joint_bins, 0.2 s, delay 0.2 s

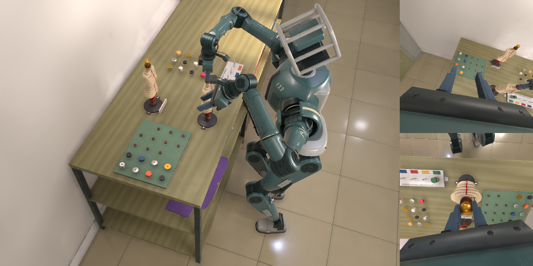R joints 106 33 -86 100 -75 100 -111, 435 -114 324, 0 0 -100, 0 100 0, 26. L joints 144 65 -95 114 -82 84 43, 434 258 530, 72 -13 -68, -17 -98 0, 44. Torso joints 384. Base. Camera 364 1243 1585, 5 -62 -78, -100 -8 0

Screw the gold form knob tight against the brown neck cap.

131 128 123 128 130 125 207 0 128 128 128 128 128 128 128 102 128 128 128 128
